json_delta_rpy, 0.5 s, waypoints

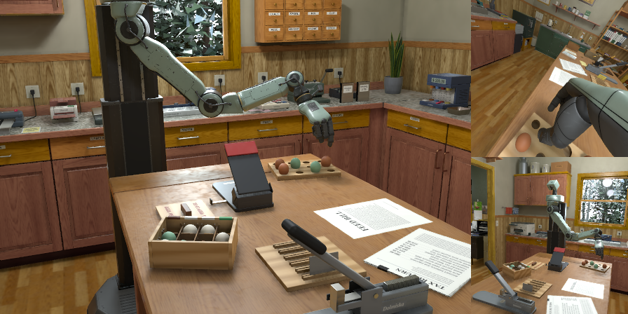R 405 660 134, 1 23 -97, 100 -1 0, 26, tips 19 24 149, 19 87 150, 8 53 89, -14 48 80. Base. Camera 1932 -252 574, -91 32 -27, 34 94 -2

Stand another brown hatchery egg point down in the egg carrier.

{"arm": {"position": {"x": -36.2, "y": 24.6, "z": -47.9}, "rotation": {"roll": 4.6, "pitch": 0.0, "yaw": -1.3}, "thumb": {"thumb_x": -0.3, "thumb_y": -0.5, "thumb_z": 0.0}, "index": {"index_x": -0.1, "index_y": -0.2, "index_z": 0.3}, "middle": {"middle_x": 0.0, "middle_y": 0.1, "middle_z": -0.5}, "ring": {"ring_x": 0.0, "ring_y": 0.0, "ring_z": 0.1}}}
